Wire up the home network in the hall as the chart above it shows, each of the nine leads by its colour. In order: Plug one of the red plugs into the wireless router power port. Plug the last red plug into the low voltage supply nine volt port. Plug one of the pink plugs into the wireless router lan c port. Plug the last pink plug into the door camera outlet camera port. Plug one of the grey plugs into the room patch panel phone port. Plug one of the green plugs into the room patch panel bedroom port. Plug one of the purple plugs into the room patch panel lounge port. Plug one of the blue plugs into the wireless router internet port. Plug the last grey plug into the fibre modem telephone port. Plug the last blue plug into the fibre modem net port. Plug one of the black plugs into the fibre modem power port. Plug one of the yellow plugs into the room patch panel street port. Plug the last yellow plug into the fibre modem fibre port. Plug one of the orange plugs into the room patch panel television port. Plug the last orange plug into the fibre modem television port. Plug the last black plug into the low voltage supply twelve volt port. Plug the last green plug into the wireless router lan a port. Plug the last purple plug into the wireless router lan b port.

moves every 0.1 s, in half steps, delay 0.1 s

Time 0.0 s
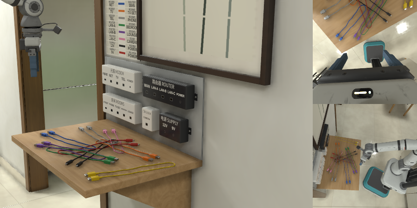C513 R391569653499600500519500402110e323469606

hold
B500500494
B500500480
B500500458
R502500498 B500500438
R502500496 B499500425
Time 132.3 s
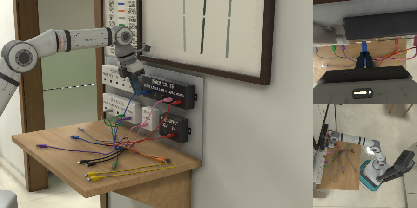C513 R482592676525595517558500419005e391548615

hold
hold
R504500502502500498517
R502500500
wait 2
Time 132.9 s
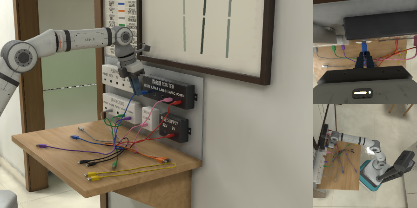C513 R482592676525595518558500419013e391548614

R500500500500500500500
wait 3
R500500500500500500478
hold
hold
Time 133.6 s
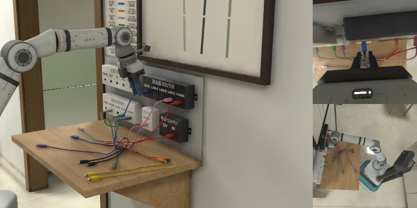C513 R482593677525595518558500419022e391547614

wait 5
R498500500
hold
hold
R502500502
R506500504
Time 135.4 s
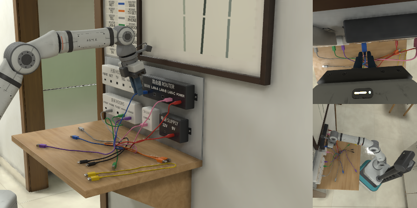C513 R483593677523596517558500419014e393549616

hold
hold
R506502504502500496510
R502502502
R500502500
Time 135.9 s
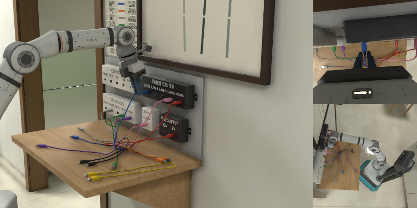C513 R483593677524595517558500419015e393549616

hold
hold
R500500500
hold
hold
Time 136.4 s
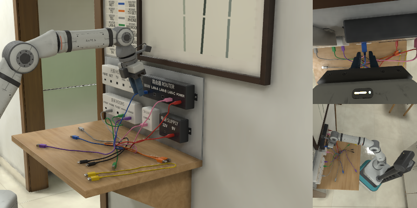C513 R483593677525595518558500419024e392548615

R487486491
R473470480
R458456471500496500500
R450460472500490500500
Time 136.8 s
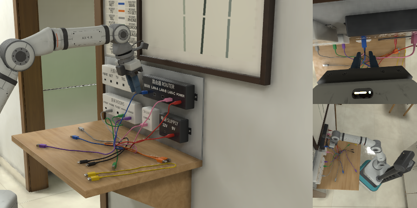C513 R480589675525595518558500419024e389546613

R440480494502476498500
R433502519502464496500
R429522543502454496500
R428534557504448496500
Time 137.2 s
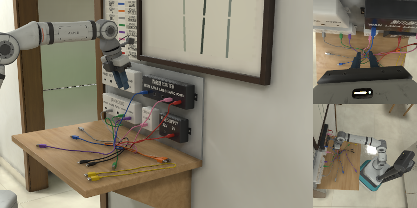C513 R467586675523594524573499432024e379541608

R427542567504446498500
R427548569504444498500
R429552569506444498500
R429556567506446498500
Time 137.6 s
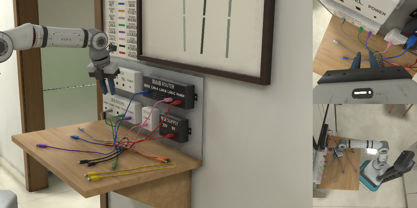C513 R452596689513593534594499465024e374539608

R429556567506446498500
R429556567506444500500
R427552565506444500500
R429552563506444502500
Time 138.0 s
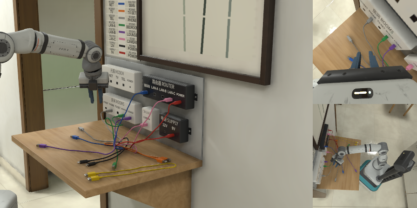C513 R437607703499591541600500504024e373540612

R434552560506448502500
R442552554506452502500
R453552545506458502500
R463550536504466502500
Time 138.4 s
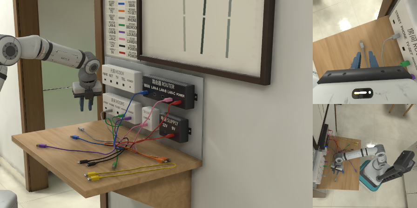C513 R423618715482590541592500540024e376543620

R476544526502482500500
R485536519
R493522508500500500500
R500508502
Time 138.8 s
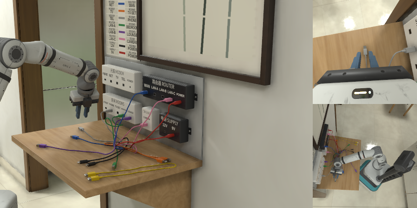C513 R419627720477589539587500550024e378546625

hold
hold
R498518502
R496536504502498500500
R495548508
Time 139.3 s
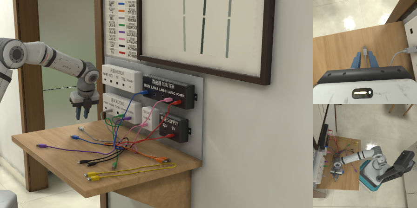C513 R419628720477589540587500550024e379547626

R495546508
R496540506
R496530504
hold
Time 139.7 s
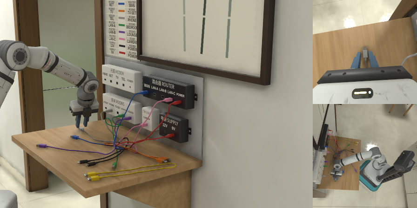C513 R418638721477589540586500551024e380549629

R500504502
hold
R500500500
R500500500500500500476
hold
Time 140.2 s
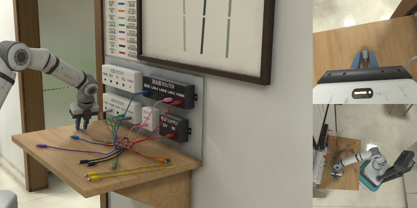C513 R418640722477589540586500551024e381549630

hold
hold
hold
hold
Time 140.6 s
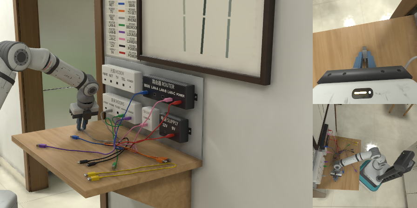C513 R418640722477589540586500551014e381550630

R500496500
R500478498
R502460496500502500500
R507448492500510500500
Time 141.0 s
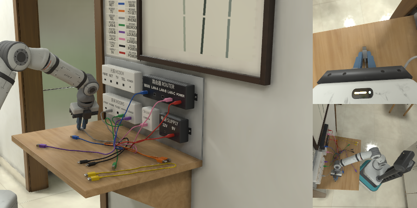C513 R418638722477589540586500551014e380549629

R513448489500520502500
R521446485502534502500
R529444484502542500500
R535440484502550500500
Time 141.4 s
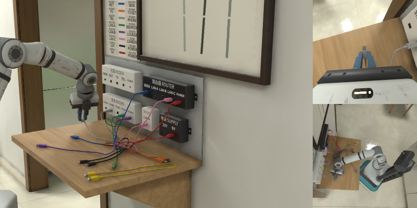C513 R420628720482588543592500538014e377546624

R541434485502556500500
R547428483504562500500
R551424481504566500500
R552422480504568500500
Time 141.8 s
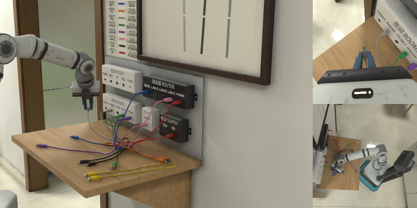C513 R429614716500588548600500500014e372541617

R552422480502568500500
R550424479502564498500
R550430479502562498500
R547438481502558498500
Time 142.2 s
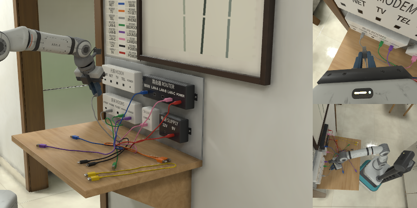C513 R440598712523587544589500454014e369539613

R547450483502552500500
R547480493502544500500
R546506501502536498500
R541516513500522498500
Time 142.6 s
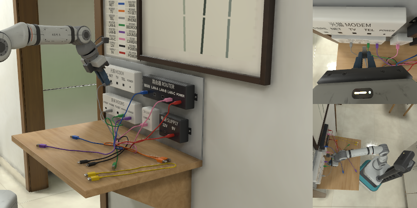C513 R449588709538586534566500425014e370540615

R535512518
R521508513
R508502505
hold
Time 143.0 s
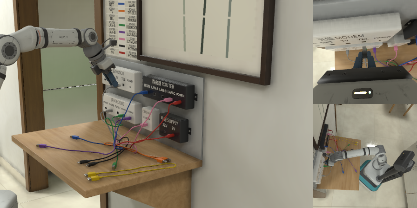C513 R457591712542586530558500418014e375543621

hold
hold
R502498502500500502500
R506498504498500504500
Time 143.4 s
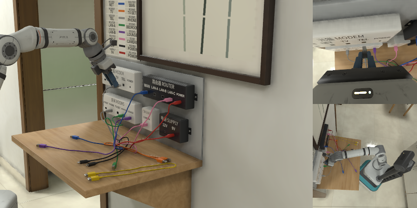C513 R457591712542586530558500419014e375543620

R510498507496500504500
R510498507
R510500507
R510500507
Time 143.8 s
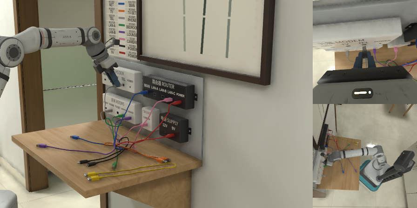C513 R458591713540587528558500419014e377545623

R508500507
R508498507
R508500507
R510498507
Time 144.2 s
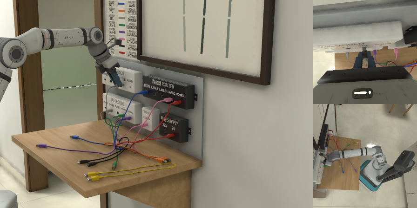C513 R460591714540587528558500419014e379546625

R511498509502500500500
R513498509
R513498509
R515498511
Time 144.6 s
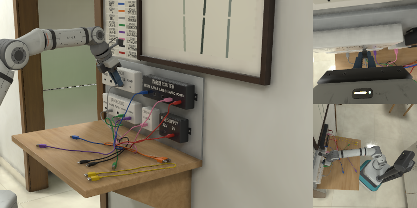C513 R461591715538588528558500419014e380548626

R519500513
R521500515
R523500516
R521500515
